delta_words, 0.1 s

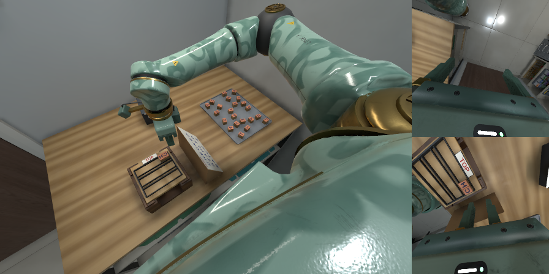R -116 421 280, 0 100 0, -35 0 94, 26. L -520 211 -171, 0 100 0, -76 0 -65, 110. Base. Head -40 56. Camera 558, 0 83 56, 100 0 0

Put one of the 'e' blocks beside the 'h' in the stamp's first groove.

R right 34 up 1 away 46 cw 15 open 2 L right 0 tipaway 0
